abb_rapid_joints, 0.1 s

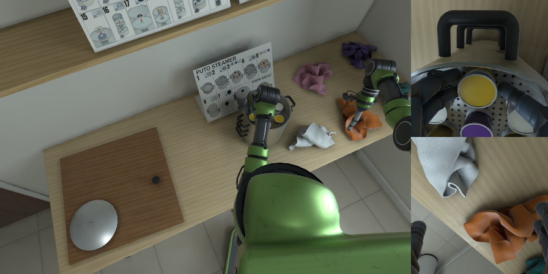R joints -4 58 21 3 -115 4, 696 -173 180, 7 1 -100, 100 0 7, 126, tips 0 -75 146, 12 74 147, -12 74 147. L joints 1 16 93 -17 -79 -150, 599 250 166, -9 -6 -99, 84 53 -11, 43, tips 0 30 145, 12 -30 147, -12 -30 147. Torso joints 733. Base. Camera 13 306 1131, 41 13 -90, 21 -98 -5
T_ROB_R: MoveAbsJ [-4.0,58.2,21.3,2.9,-115.2,4.3], vmax, fine, tool0;
T_ROB_R: g_MoveTo 126.1;
T_ROB_R: Set_thumb [0.0,-74.9,145.6];
T_ROB_R: Set_index [11.5,73.6,146.7];
T_ROB_R: Set_middle [-11.5,73.6,146.7];
T_ROB_L: MoveAbsJ [0.7,16.0,92.5,-17.0,-79.2,-149.6], vmax, fine, tool0;
T_ROB_L: g_MoveTo 43.0;
T_ROB_L: Set_thumb [0.0,30.3,145.1];
T_ROB_L: Set_index [11.5,-29.6,146.7];
T_ROB_L: Set_middle [-11.5,-30.0,146.6];
Set_torso [733.0];
Set_base [0.0,0.0,0.0];

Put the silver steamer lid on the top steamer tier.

T_ROB_L: MoveAbsJ [0.7,16.2,93.5,-17.0,-80.3,-150.0], vmax, fine, tool0;
T_ROB_L: g_MoveTo 44.8;
T_ROB_L: Set_thumb [0.0,30.6,145.1];
T_ROB_L: Set_index [11.5,-30.6,146.7];
T_ROB_L: Set_middle [-11.5,-30.5,146.6];
Set_base [0.1,-0.1,0.0];
